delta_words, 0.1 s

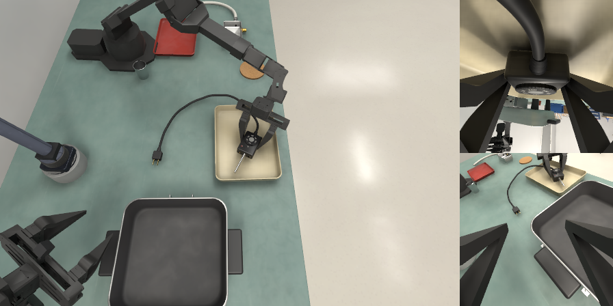R -241 474 92, 46 53 72, 80 12 -59, 66. L 67 642 369, -34 73 -59, 89 6 -45, 49. Camera 664, 1 89 46, 100 -1 0

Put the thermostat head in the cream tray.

R right 0 tipaway 0 L right 1 tipaway 0 close 4
